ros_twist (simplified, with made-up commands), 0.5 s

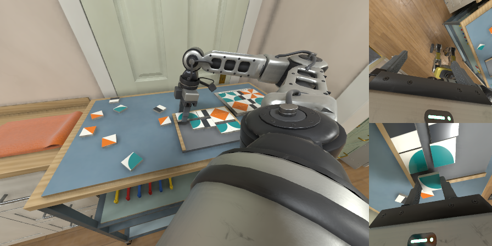R 333 -391 64, 11 14 -98, -77 64 0, 47. L 344 299 418, 0 0 -100, 0 -100 0, 110. Base. Head -54 41. Camera 90 -68 369, 44 -61 -66, -81 -59 0

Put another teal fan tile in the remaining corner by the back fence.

right_twist: {linear: {x: 0.000, y: -0.004, z: -0.024}, angular: {x: 0.00, y: 0.00, z: 0.00}}
right_gripper: {position: 0.042}
left_twist: {linear: {x: 0.000, y: 0.000, z: 0.000}, angular: {x: 0.00, y: 0.00, z: 0.00}}
left_gripper: {position: 0.110}
cmd_vel: {linear: {x: 0.000, y: 0.000}, angular: {z: 0.000}}
head: {pan: 0.00, tilt: 0.00}
